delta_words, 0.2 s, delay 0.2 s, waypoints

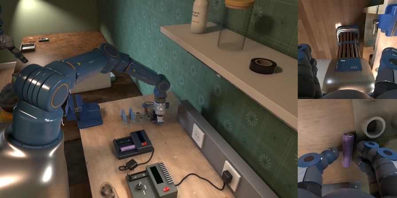R 61 759 991, -4 100 -1, -12 0 99, 28, tips 0 -26 116, 15 24 118, -15 25 117. L -604 405 920, 0 100 0, 94 0 35, 115, tips 0 72 116, 15 -71 117, -15 -71 117. Camera 787, 1 54 84, 100 -1 0

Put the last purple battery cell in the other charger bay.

R right 1 down 5 tipaway 0 close 14t500507500i500495500m500494500 L near 1
